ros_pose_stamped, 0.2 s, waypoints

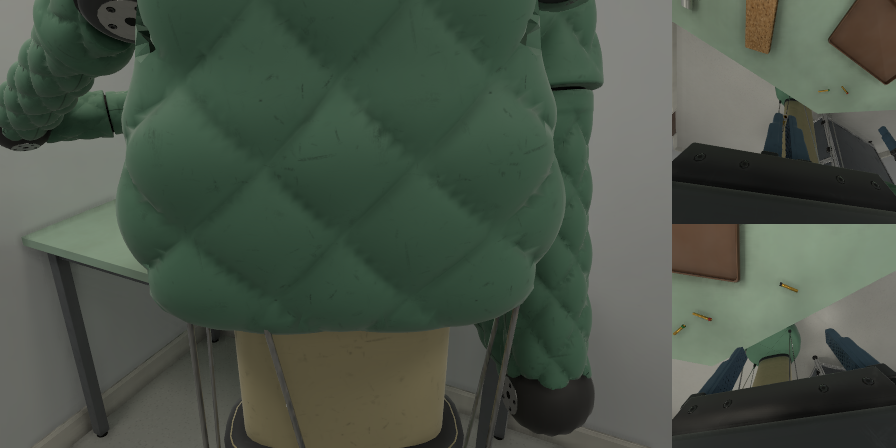R 395 -202 121, 0 0 -100, 0 -100 0, 110. L 524 169 256, -34 3 -94, -9 -100 0, 6. Base. Camera -640 6 658, 92 0 -40, 0 -100 -1
right_pose: {position: {x: 0.3952, y: -0.2016, z: 0.1210}, orientation: {x: 1.000, y: 0.000, z: -0.001, w: 0.001}}
right_gripper: {position: 0.1100}
left_pose: {position: {x: 0.5241, y: 0.1695, z: 0.2562}, orientation: {x: -0.984, y: 0.043, z: 0.174, w: 0.007}}
left_gripper: {position: 0.0063}
base: {forward: 0.0000, left: 0.0000, turn_left: 0.000}

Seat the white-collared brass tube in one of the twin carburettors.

right_pose: {position: {x: 0.3952, y: -0.2026, z: 0.1207}, orientation: {x: 1.000, y: 0.000, z: -0.001, w: 0.002}}
left_pose: {position: {x: 0.5237, y: 0.1688, z: 0.2564}, orientation: {x: -0.984, y: 0.043, z: 0.174, w: 0.007}}
left_gripper: {position: 0.0040}
base: {forward: 0.0074, left: 0.0473, turn_left: -0.046}
